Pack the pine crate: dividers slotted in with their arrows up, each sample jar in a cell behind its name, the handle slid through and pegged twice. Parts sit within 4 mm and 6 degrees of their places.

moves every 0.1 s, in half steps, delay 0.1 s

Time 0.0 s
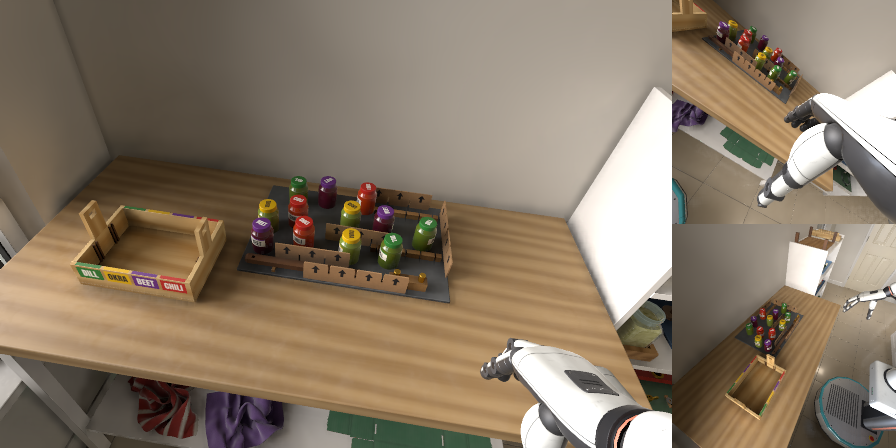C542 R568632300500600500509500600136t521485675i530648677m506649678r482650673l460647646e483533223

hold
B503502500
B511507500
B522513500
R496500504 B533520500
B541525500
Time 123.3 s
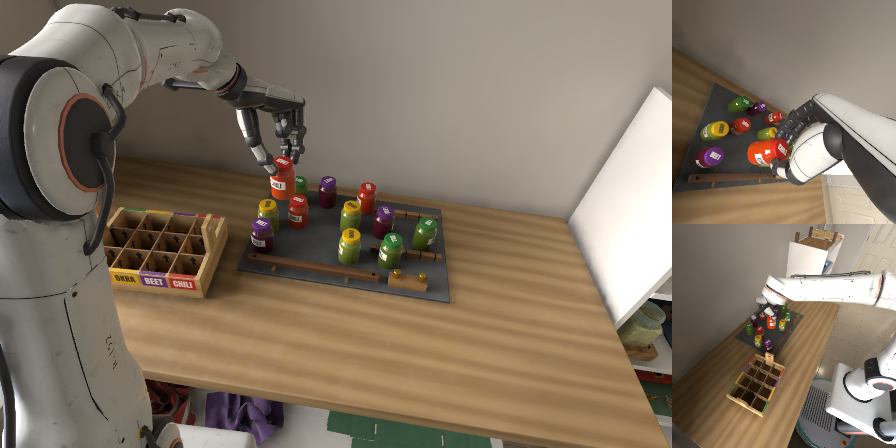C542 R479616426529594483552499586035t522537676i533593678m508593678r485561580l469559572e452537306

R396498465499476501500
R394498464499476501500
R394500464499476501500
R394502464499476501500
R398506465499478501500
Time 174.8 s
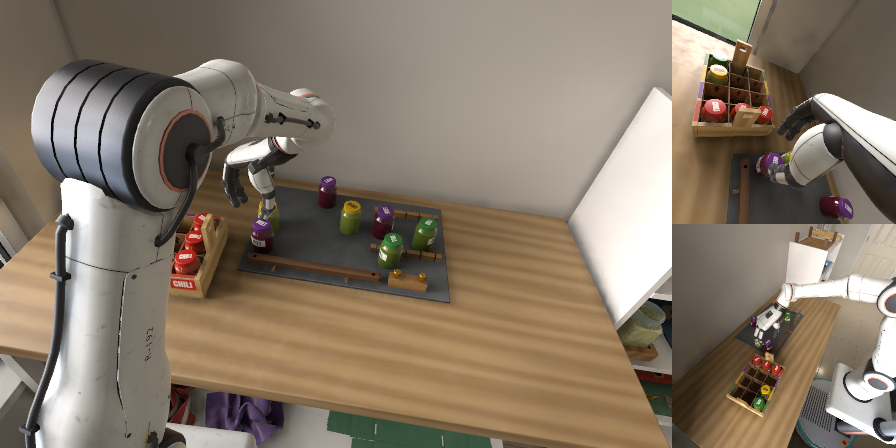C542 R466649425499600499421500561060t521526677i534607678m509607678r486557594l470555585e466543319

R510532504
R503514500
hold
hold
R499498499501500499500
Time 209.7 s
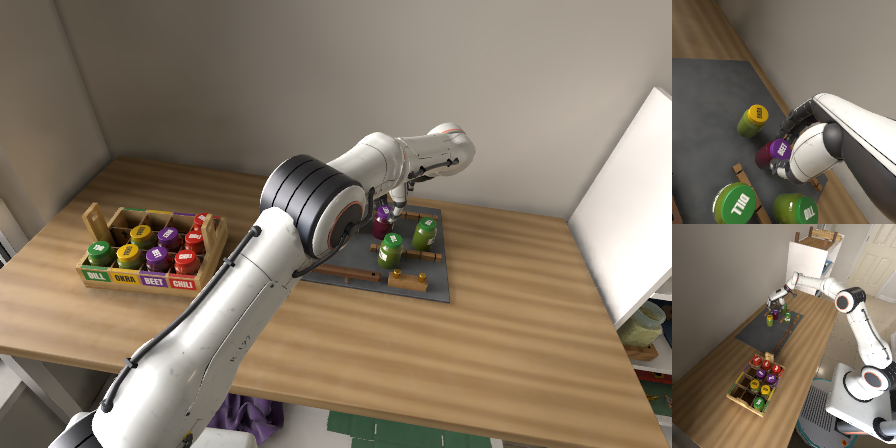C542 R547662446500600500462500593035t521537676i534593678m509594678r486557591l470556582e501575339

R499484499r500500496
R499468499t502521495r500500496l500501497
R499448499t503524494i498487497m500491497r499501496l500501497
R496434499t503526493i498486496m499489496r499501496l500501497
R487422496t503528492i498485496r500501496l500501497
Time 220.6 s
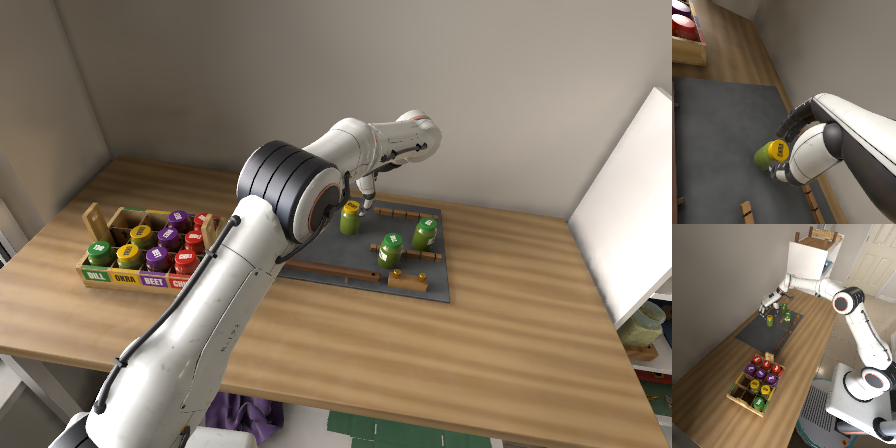C542 R525662449499600500440499580047t521532677i534599678m509601678r486557594l470556585e494572342

Rt500505500i500494500m500495500
Rt500505500i500494500m500495500
Rt500500499i500499499m500495500
Rt501510498i499494498m499497499r500500499l501500498
Rt502521495i498489497m499493497r500500496l501500496
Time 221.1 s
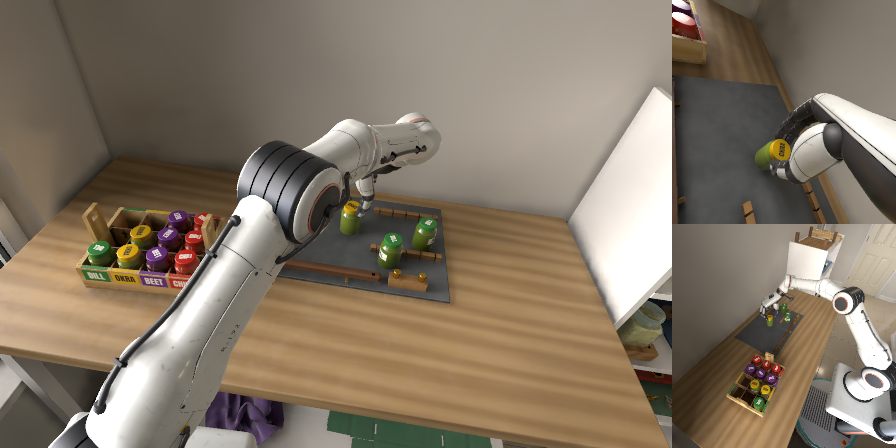C542 R525662449499600500440499580038t521534677i534593678m509594678r486557594l470556585e494572342

Rt502523495m499493497r500500496
Rt501520495m500493497r500500496l501501496
R499496499i499489497m500492497r500500496l501501496
R499484499r500501496
R499468499t502520495r500501496l500501497
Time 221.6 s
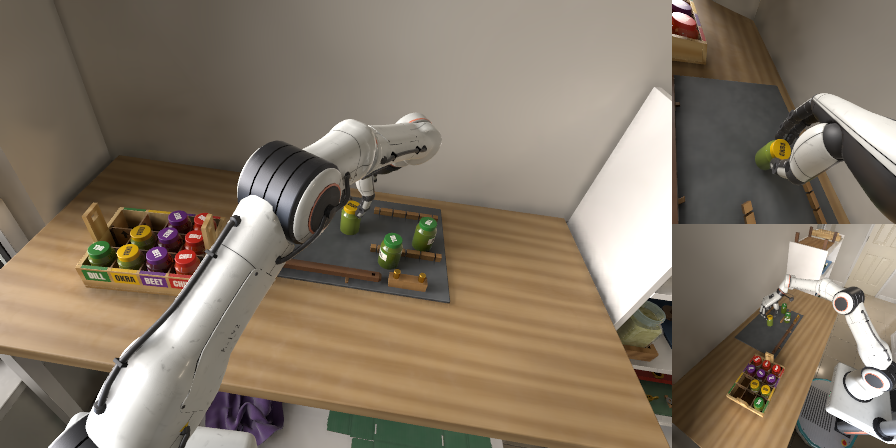C542 R525662449499600500440499580035t521537676i534592678m509594678r486557587l470557578e494572342

R499448499t502522494i498487496m500490496r500501496l500501497
R494434497t502525493i497486496m500489496r500501496l500501497
R477426495t503528492i497485495m500488495r500501496l500501497
R455426493r499501497
R428442490499498499500r499502498l500501498
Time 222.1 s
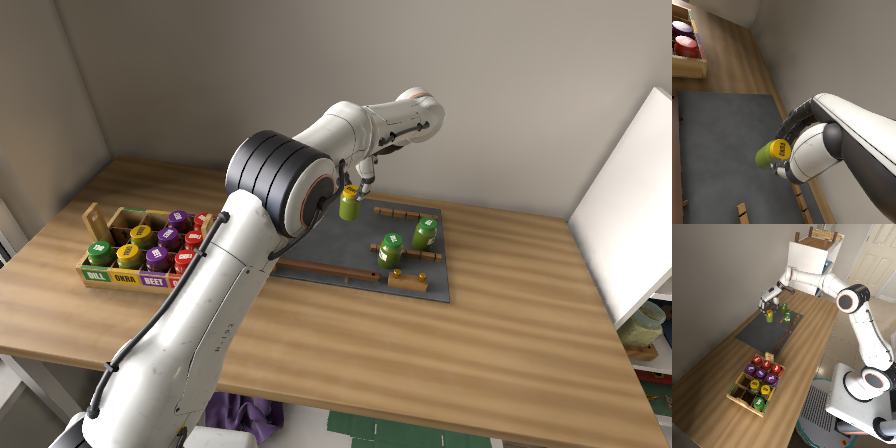C542 R522647448499600501440499580034t521537676i534592678m509594677r486559581l469558573e492568339

R409462486i498485496
R399480485
R396488485500498500500
R393492482
R395490483
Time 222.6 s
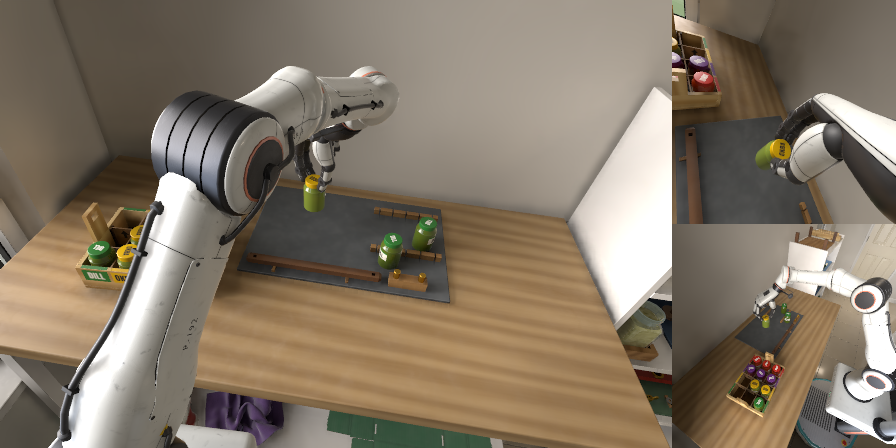C542 R496640445501600500439500579034t521537676i534592678m509594677r486560580l469559572e478554331

R395490483500496503500
R398492483
R395492483
R395492483500498500500
R395492483
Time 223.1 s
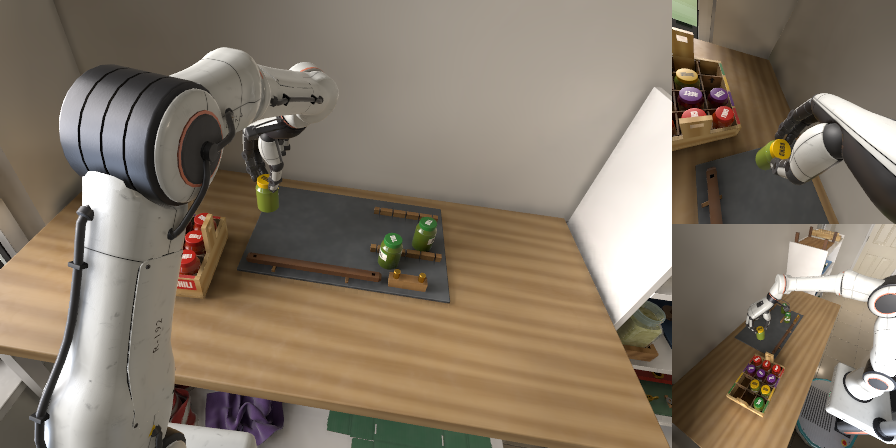C542 R468639440500600500437500578034t521537676i534592678m509594677r486560580l469559572e466545323

R395492483500498500500
R398492483
R398492483500496503500
R398492483
R398490483501498501500
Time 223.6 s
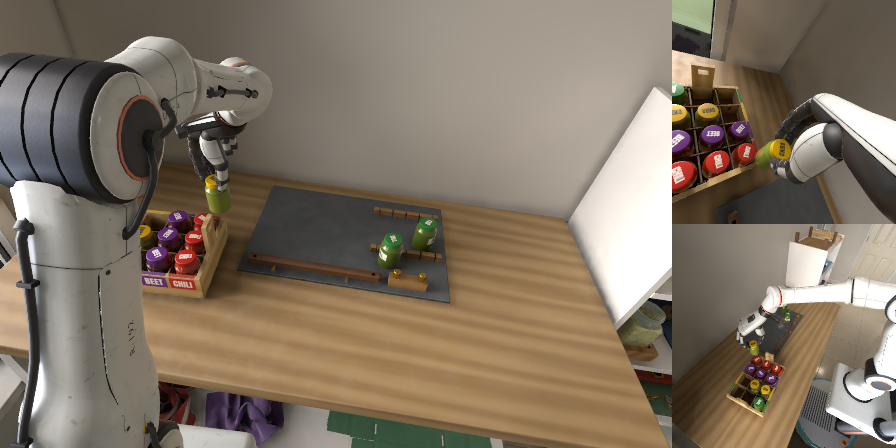C542 R439638435500600500436500577034t521537676i534592678m509594677r486560580l469559572e457541316

R396492482501498501500
R398492483
R402498485
R409500486500498503500
R427504487
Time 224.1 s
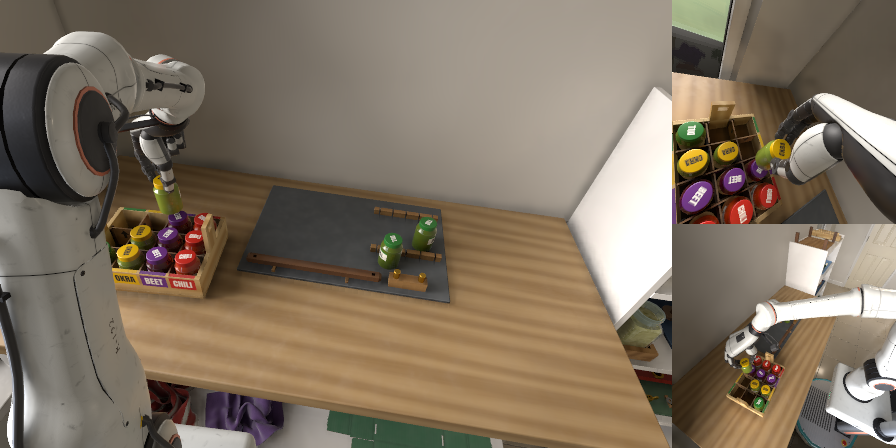C542 R411637431500600500435500576034t521537676i534592678m509594677r486560580l469559572e450539313

R452506490
R479504494
hold
hold
hold
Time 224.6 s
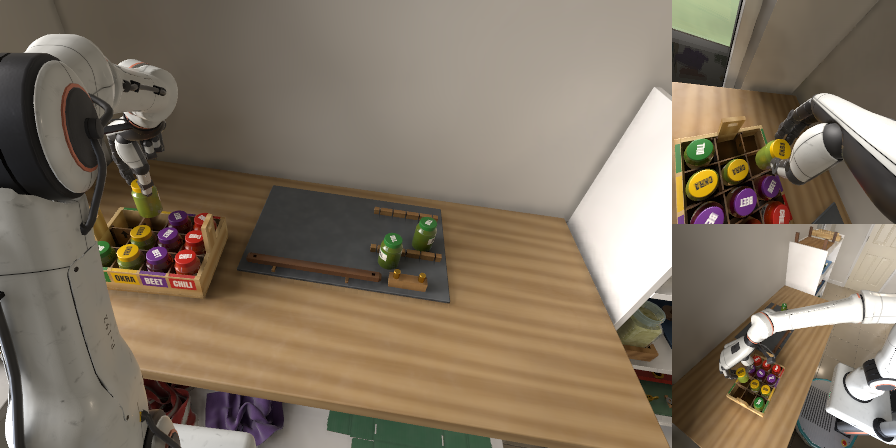C542 R402639430500600500434500575034t521537676i534592678m509594677r486560580l469559572e447540313

hold
R503496497
R504496496t504528492r500501499
hold
hold
hold
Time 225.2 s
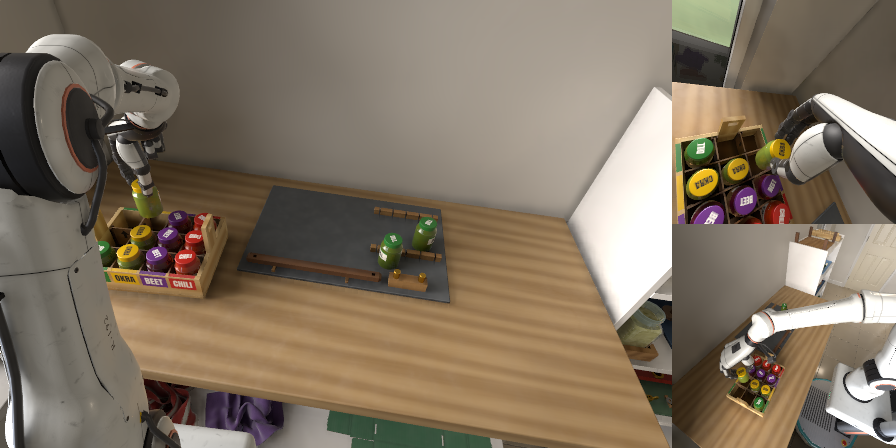C542 R402639429499600500434499575034t521537677i534592678m509594677r486561579l469559572e447539313

R501512499
R501528499499500501500
R503536497499500504500
R503536497
R503538497
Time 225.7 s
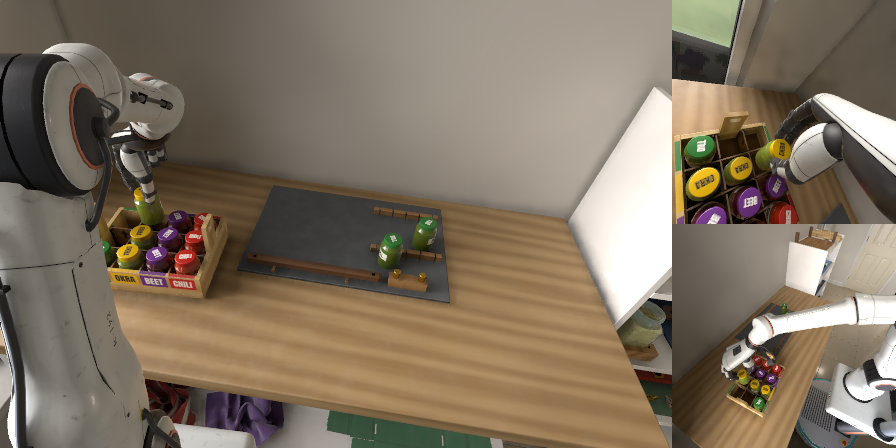C542 R402646430498600499434499575034t522537677i534592678m509593677r486561579l469559572e447540315

R503544497
R503550497
R501550499
R501540499
R501526496
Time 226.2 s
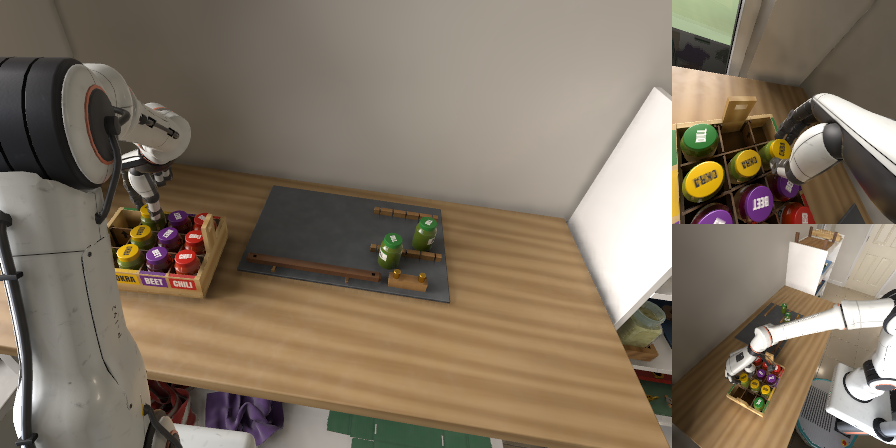C542 R402659430498600499434499575034t522537677i534592678m509593677r486561579l469559572e446543320

hold
R503498497
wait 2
R501498499t503521495i498488497m499491497
Rt501507499i499496499m500497499
Rt500499500i500501500m500501500
Rt500499500i500501500m500501500
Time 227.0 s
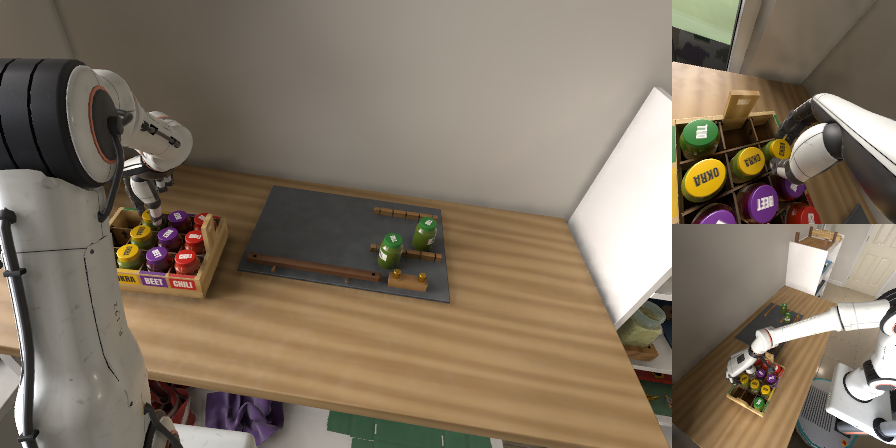C542 R402662430497600499434499576036t522536677i534592679m509594678r486561579l469559572e446544322

Rt500499500i500502500m500502500
Rt500498500i500502500m500502500
Rt500495500i500507500m500506500r500499502l500499502
Rt500489499i500513499m500511500r500496504
Rt500493499i499511499r500498508l501497507
Rt500497500i499506500r500499506l501498505
Rr500500504l502497505
